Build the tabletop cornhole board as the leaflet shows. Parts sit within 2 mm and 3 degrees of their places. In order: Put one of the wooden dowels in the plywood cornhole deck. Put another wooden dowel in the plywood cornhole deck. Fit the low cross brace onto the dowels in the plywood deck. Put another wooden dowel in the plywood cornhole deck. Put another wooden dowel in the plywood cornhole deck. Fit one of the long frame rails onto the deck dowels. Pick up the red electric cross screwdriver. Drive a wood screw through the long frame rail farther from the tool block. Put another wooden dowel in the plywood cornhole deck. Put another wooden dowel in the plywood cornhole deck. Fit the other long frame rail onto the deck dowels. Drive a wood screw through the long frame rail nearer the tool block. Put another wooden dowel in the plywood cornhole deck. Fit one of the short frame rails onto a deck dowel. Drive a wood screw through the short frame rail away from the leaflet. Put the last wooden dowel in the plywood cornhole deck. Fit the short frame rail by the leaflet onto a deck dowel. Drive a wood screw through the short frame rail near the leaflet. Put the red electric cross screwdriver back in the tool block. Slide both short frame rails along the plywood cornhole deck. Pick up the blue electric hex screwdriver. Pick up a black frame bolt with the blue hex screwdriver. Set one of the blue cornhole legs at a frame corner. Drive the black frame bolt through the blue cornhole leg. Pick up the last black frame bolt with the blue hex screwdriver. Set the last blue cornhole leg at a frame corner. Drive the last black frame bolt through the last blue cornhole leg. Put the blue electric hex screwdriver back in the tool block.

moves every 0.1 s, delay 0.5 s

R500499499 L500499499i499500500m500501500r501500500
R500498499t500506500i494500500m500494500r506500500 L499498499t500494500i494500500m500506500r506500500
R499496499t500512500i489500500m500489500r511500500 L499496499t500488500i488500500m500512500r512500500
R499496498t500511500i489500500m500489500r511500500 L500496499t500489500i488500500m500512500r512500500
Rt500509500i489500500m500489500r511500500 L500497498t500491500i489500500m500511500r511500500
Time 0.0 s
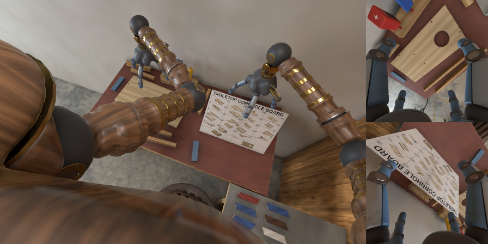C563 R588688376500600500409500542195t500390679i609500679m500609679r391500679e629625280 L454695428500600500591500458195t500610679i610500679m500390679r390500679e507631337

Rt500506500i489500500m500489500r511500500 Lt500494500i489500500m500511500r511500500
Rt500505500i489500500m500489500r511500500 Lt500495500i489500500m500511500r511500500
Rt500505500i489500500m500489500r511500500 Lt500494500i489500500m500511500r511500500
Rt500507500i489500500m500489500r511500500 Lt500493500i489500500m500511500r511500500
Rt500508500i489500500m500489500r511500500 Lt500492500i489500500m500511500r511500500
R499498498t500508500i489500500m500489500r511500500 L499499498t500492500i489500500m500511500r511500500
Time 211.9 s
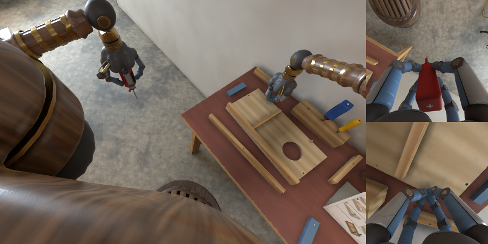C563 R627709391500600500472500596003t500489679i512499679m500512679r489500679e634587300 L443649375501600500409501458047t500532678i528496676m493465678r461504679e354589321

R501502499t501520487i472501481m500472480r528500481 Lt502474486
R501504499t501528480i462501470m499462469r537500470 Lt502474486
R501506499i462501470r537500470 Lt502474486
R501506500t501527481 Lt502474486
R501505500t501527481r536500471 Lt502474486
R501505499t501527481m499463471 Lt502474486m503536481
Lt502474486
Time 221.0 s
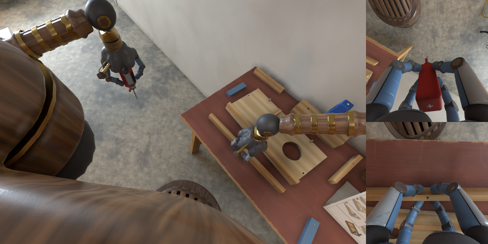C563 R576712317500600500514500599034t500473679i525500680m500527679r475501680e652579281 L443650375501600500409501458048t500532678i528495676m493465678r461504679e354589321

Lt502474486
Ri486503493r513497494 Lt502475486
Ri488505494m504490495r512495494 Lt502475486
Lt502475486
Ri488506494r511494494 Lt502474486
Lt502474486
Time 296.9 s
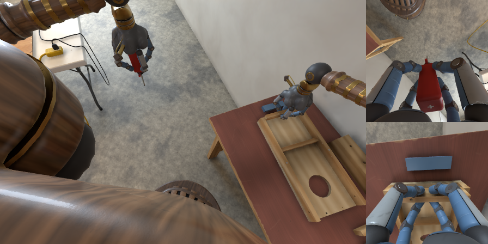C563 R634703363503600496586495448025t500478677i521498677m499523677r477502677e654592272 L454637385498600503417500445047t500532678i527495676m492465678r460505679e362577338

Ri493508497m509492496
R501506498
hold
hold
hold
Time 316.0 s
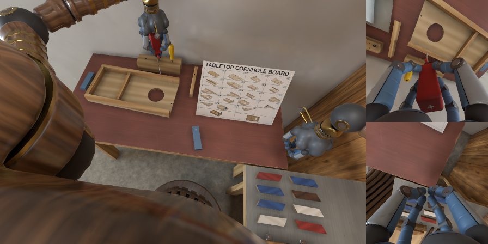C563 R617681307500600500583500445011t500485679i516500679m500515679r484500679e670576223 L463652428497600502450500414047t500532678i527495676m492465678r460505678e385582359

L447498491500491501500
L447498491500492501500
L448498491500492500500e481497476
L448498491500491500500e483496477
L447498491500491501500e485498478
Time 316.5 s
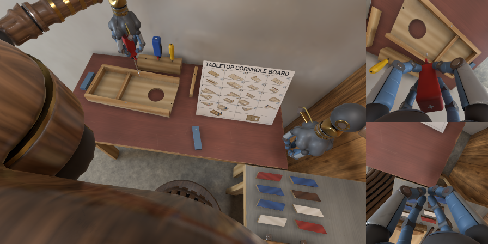C563 R617680307500600500583500445011t500485679i516500679m500515679r484500679e670576223 L433652424497600501465500406047t500532678i527495676m492465678r460505678e367583344

L447498491500491501500e486498478
L448498491500492501500e488498480
L448498491500492501500e489498480
L449498491500491501500e491498483
L452499492500491501500e493498486
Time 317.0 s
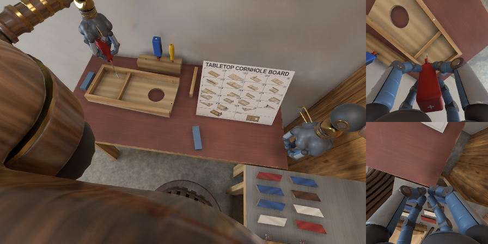C563 R617681307500600500583500445011t500485679i516500679m500515679r484500679e671576224 L403653421497600500481499402047t500532678i527495676m492465678r460505678e356583328

L466505494500494500500e496502490
L482511496e499505496
L494508498
hold
hold
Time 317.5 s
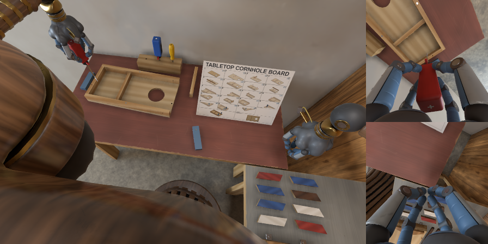C563 R617681307500600500583500445011t500485679i516500679m500515679r484500679e671576224 L374653417497600499498499400047t500532678i527495676m492465678r460505678e350582316

hold
hold
hold
hold
hold
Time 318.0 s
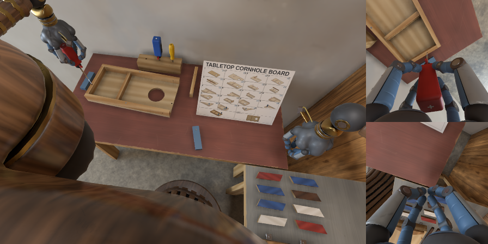C563 R617680307500600500583500445011t500485679i516500679m500515679r484500679e671576224 L369657416497600499500499400047t500532678i527495676m492465678r460505678e349583314

hold
L503497498
hold
L502497498
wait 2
L500499498501499501500
L500500497502498502500
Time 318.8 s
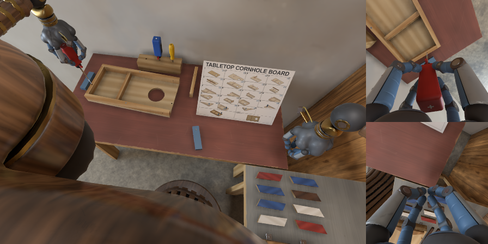C563 R617680307500600500583500445011t500485679i516500679m500515679r484500679e671576224 L370657416497600499500499400047t500532678i527495676m492465678r460505678e349583315

L501499497
hold
hold
hold
hold
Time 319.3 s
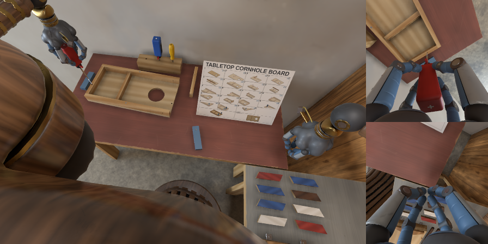C563 R617680307500600500583500445011t500485679i516500679m500515679r484500679e671576224 L370657416495600500501500400047t500532678i527495676m492465678r460505678e349584314

L500501498
L500503498
L501504499
L501503499
hold
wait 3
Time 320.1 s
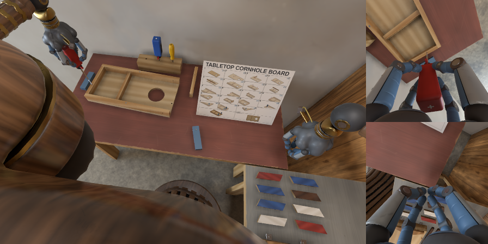C563 R617680307500600500583500445011t500485679i516500679m500515679r484500679e671576224 L370659416495600500501500400047t500532678i527495676m492465678r460505678e349585314

L500507498
L500516499
L501517499e503508502
L501512498e502505501
L501508498e502504501
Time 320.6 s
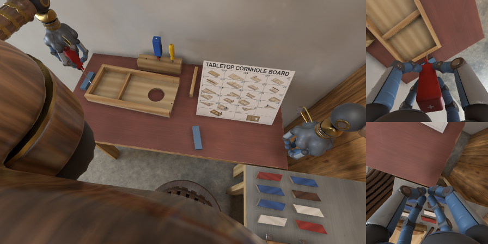C563 R617680307500600500583500445011t500485679i516500679m500515679r484500679e671576224 L370660416495600500501500400047t500532678i527495676m492465678r460505678e349586313

L501505498e502503502
L501504499
L500506499t500478489i475510485m494535480
L500506499
hold
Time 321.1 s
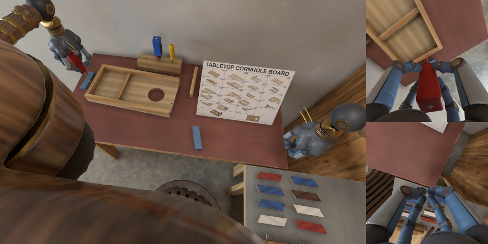C563 R617681307500600500583500445011t500485679i516500679m500515679r484500679e671576224 L370668415495600500501500400047t500532678i527495676m492465678r460505678e350590313

L500507499
hold
L501507498
hold
hold
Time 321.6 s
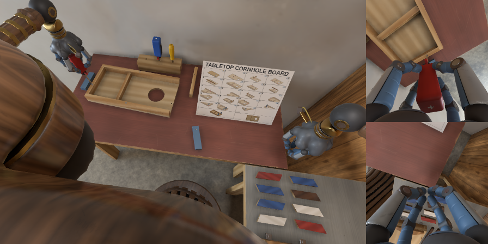C563 R617681307500600500583500445011t500485679i516500679m500515679r484500679e670577225 L369669416495600501502501400046t500532678i527495676m491466678r460505678e350590315

L500507499
hold
hold
L500507498
hold
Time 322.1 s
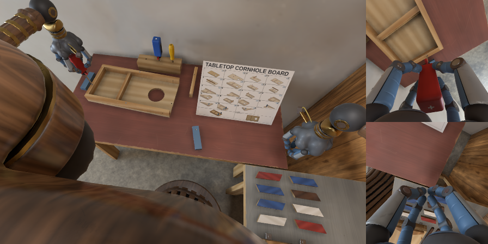C563 R617681307500600500583500445011t500485679i516500679m500515679r484500679e670577225 L369670416495600500502501400046t500532678i526495676m491466678r460505678e350591315

hold
L501507499
hold
L500507499i476510486r547489471
L500507498
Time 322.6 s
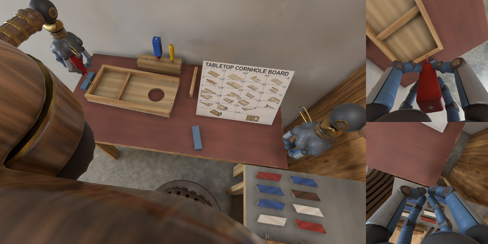C563 R617681307500600500583500445011t500485679i516500679m500515679r484500679e670577225 L369670416495600500502500400046t500532678i526495676m491466677r460505678e350591315

hold
L500508499
hold
hold
L501508498
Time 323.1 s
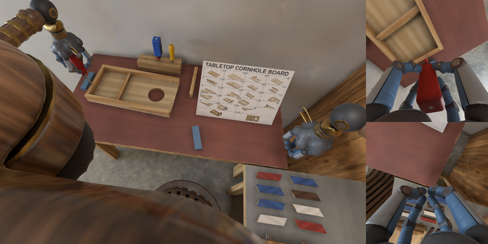C563 R617681307500600500583500445011t500485679i516500679m500515679r484500679e670577225 L369670416495600500502500400046t500531678i526495676m491466677r460505678e350591315

hold
hold
Lt500478489i477512487m496535481r547488471
hold
L500507499
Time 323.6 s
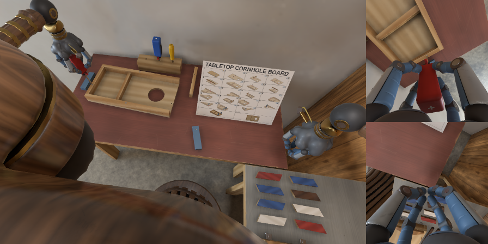C563 R617681307500600500583500445011t500485679i516500679m500515679r484500679e670577225 L369671416495600500502500400046t500531677i526494676m491466677r459505678e350591315

hold
hold
hold
hold
hold
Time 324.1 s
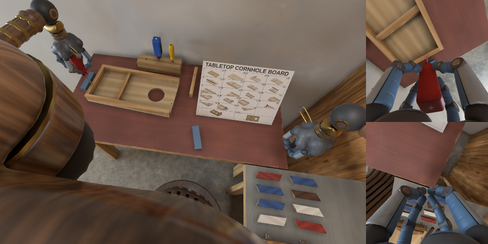C563 R617681307500600500583500445011t500485679i516500679m500515679r484500679e670577225 L369671416495600500502501400046t500531677i526495676m491466678r460505678e350591315

hold
hold
hold
hold
Li483503490
